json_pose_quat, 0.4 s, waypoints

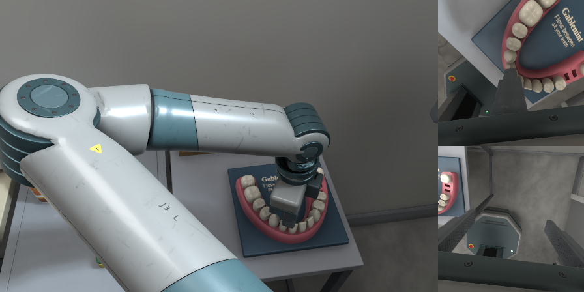R 536 -100 1024, 0 0 -100, 0 -100 0, 128. L 440 217 826, -4 -8 -100, 90 -43 0, 0. Camera 91 367 1506, 62 -2 -78, -3 -100 0
{"right": {"position": [0.536, -0.100, 1.024], "rotation": [0.001, 1.000, 0.000, -0.001], "gripper": 0.128}, "left": {"position": [0.440, 0.217, 0.826], "rotation": [0.022, 0.845, 0.533, -0.036], "gripper": 0.000}}

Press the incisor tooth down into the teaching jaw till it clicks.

{"right": {"position": [0.535, -0.100, 1.024]}, "left": {"position": [0.439, 0.216, 0.809], "rotation": [0.022, 0.845, 0.533, -0.037]}}
